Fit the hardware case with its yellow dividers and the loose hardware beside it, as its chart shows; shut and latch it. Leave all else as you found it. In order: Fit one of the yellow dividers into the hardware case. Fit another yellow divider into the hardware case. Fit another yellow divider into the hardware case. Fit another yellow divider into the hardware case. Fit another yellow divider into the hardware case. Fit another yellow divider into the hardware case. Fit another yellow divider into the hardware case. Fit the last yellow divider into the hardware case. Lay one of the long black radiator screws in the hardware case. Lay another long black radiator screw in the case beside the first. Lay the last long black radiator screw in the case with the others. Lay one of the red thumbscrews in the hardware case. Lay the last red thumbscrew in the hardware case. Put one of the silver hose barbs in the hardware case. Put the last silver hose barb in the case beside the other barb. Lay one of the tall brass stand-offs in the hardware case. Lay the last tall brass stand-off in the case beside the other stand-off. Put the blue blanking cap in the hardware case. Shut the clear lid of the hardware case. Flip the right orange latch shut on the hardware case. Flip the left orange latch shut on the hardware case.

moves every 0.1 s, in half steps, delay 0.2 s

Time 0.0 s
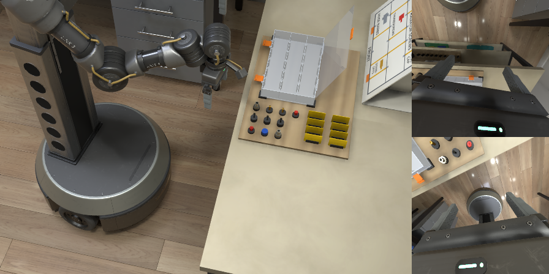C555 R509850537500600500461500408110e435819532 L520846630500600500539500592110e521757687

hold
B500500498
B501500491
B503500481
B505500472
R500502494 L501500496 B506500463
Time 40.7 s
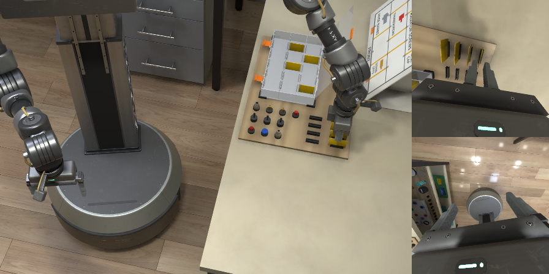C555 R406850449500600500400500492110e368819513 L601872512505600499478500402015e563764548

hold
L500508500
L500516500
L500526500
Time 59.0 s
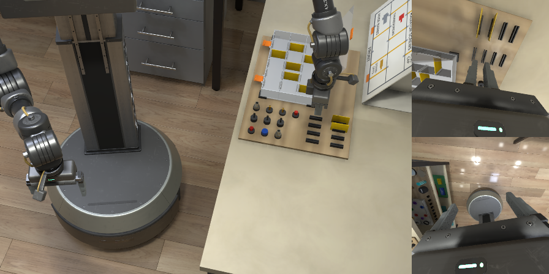C555 R406850449500600500400500492110e368819513 L590867532505600499478500402015e569749567

L541522484
L521520493
L508512497
hold
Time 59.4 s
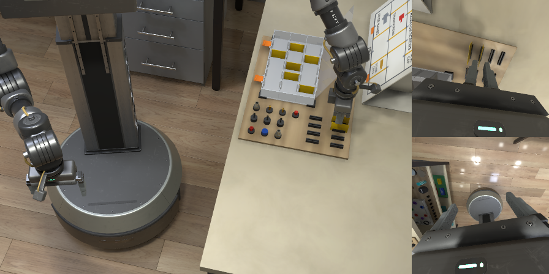C555 R406850449500600500400500492110e368819513 L603870527504600499478500402015e567758559

hold
hold
hold
hold
hold
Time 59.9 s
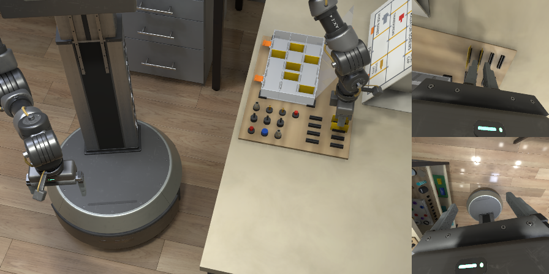C555 R406850449500600500400500492110e368819513 L604872526505600499478500402015e566760557

hold
L501508501
L501516501
L500526500
L500530500
L500528500
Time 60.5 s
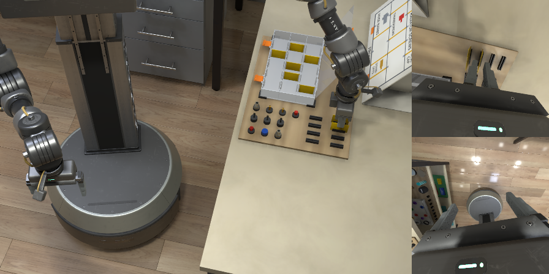C555 R406850449500600500400500492110e368819513 L605875527505600499478500402015e565762556

L500518500
hold
hold
hold
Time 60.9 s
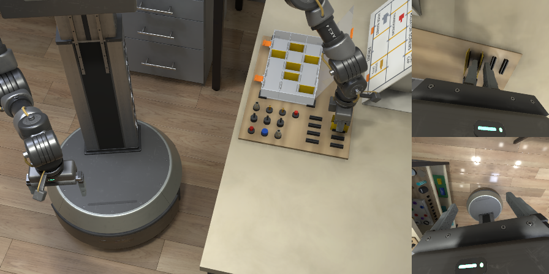C555 R406850449500600500400500492110e368819513 L605879526505600499478500402015e564766554

L500500500500500500485
hold
hold
hold
hold
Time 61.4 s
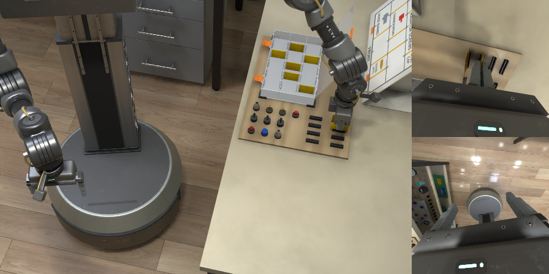C555 R406850449500600500400500492110e368819513 L605879526505600499478500402001e564766554

hold
L499486501
L499470501
L494446503
L485434507
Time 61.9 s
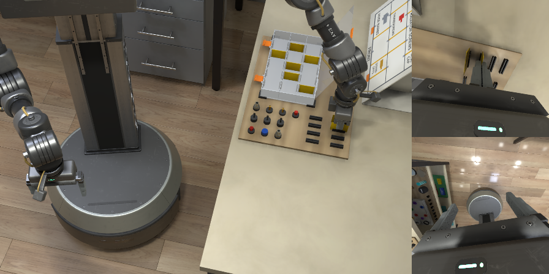C555 R406850449500600500400500492110e368819513 L605878527505600499478500402001e564766554

L465438519
L442454528
L423474539
L412488551
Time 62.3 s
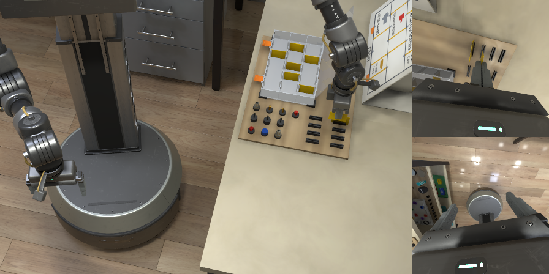C555 R406850449500600500400500492110e368818513 L600866529505600499478501402001e568754562

L409496562
L413500572
L425500583
L432500590
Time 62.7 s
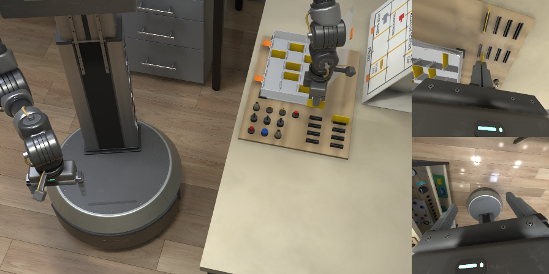C555 R406850449500600500400500492110e368818513 L581864541506600499478501402001e569741573

L442500594499500501500
L445500597
L448500600e497476520
L449500595e497488514
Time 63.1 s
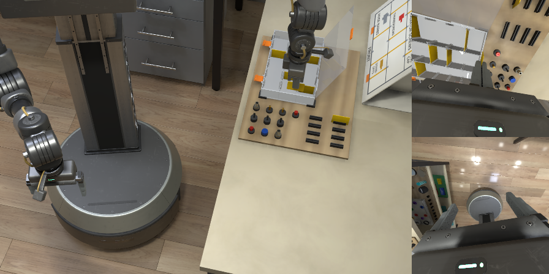C555 R406850449500600500400500492110e368818513 L569864560505600499478500402001e569734578

L456506585e499500510
L463510573
L474516547
L483518529
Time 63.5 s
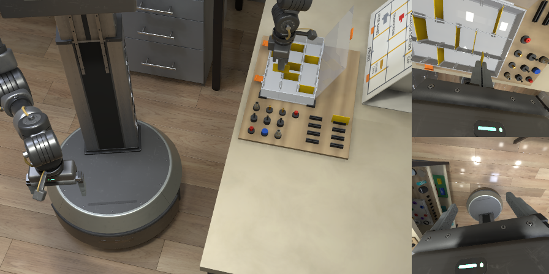C555 R406850449500600500400500492110e368818513 L560865577505600499478500402001e568733580

L492514514
hold
L500500500
hold
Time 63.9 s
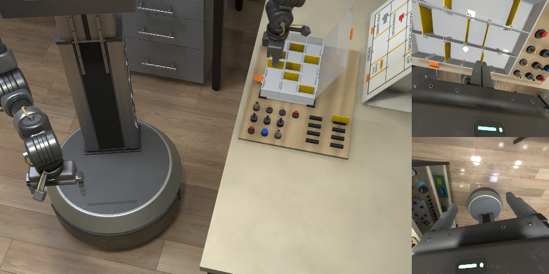C555 R406850449500600500400500492110e368818513 L557867581505600499478500402001e568736580

hold
L500504500
L500510500
L500514500
L499518499
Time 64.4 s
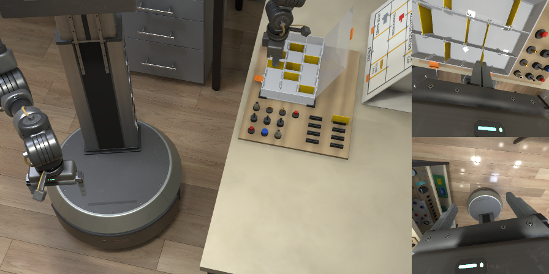C555 R406850449500600500400500492110e368818513 L558868581505600499478500402001e569737579

L500526500
L500532500
L500534500
L500532500
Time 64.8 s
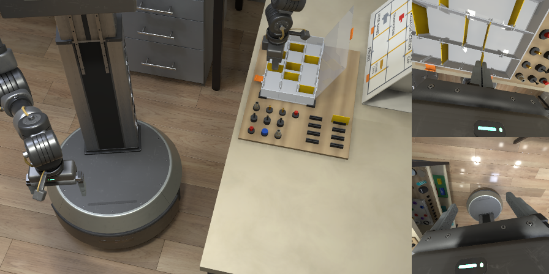C555 R406850449500600500400500492110e368818513 L558872581505600499478500402001e569740578

L499524501
L500516500
hold
hold
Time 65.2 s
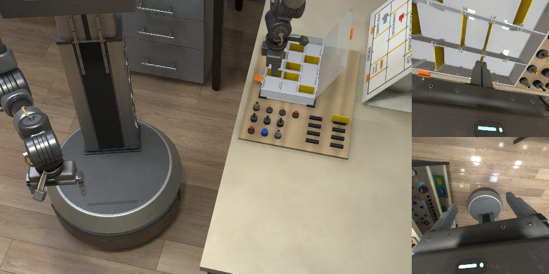C555 R406850449500600500400500492110e368818513 L558878581505600499478500402001e568746576

hold
hold
L500502500500500500511
hold
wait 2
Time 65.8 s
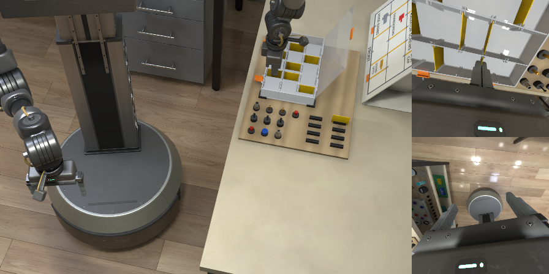C555 R406850449500600500400500492110e368818513 L558878581505600499478500402001e568747576

hold
hold
L497492500
L497478500
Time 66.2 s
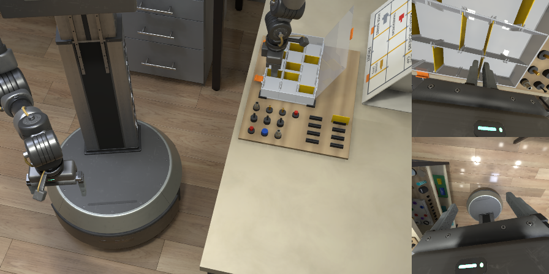C555 R406850449500600500400500492110e368818513 L558879581505600499478500402012e568747576

L500464497
L503454491
L510456473
L516464446
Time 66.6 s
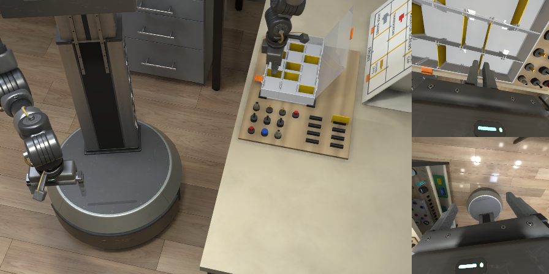C555 R406850449500600500400500492110e368818513 L558873580505600499478500402012e569741578

L524478420501500501503
L530490403
L535496395500500503500
L534498393
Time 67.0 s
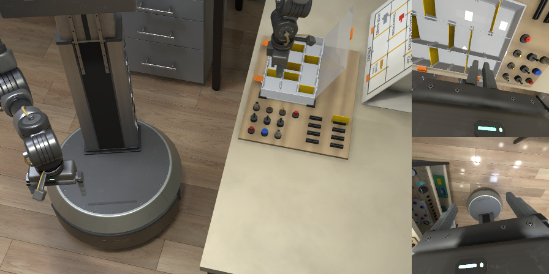C555 R406850449500600500400500492110e368818513 L562867566505600499478500402014e569736578

L535500395
L535500395501500501500
L542500399
L555500403501500501500
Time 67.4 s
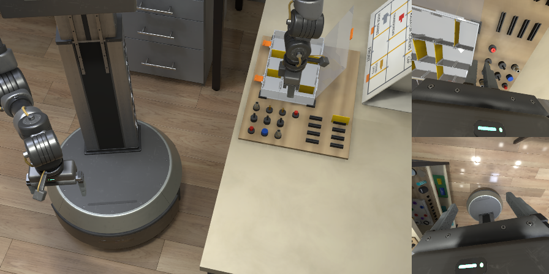C555 R406850449500600500400500492110e368818513 L569867545503600499478500402015e569742574

L570500417
L582500430
L594498449500500500500
L603498466500500503500
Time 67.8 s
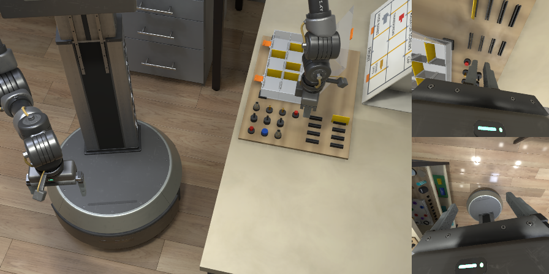C555 R406850449500600500400500492110e368818513 L582867528502600500478500402015e568750566

L596500490
L584500512
L564502534
L547508549
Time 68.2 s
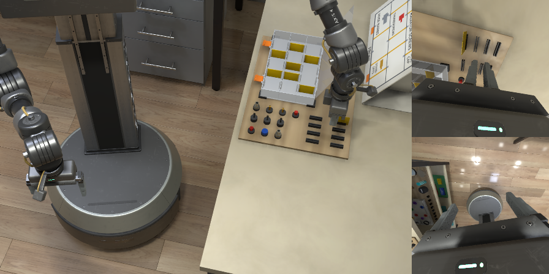C555 R406850449500600500400500492110e368818513 L599867524500600500478500402015e567756559

L530518549500500500500
L517524531
L507522513
hold
